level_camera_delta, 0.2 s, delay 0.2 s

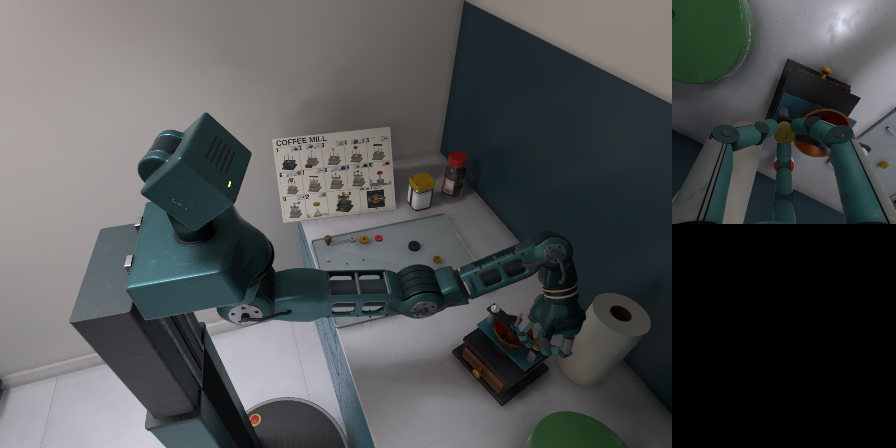R 415 809 464, -1 100 0, -40 0 92, 20, tips 0 -17 151, 16 9 152, -17 10 152. Base. Camera 991, -3 68 73, 100 4 0

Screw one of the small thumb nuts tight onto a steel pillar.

R500499501501459500506t500496500i503502499m496502500 B500500500
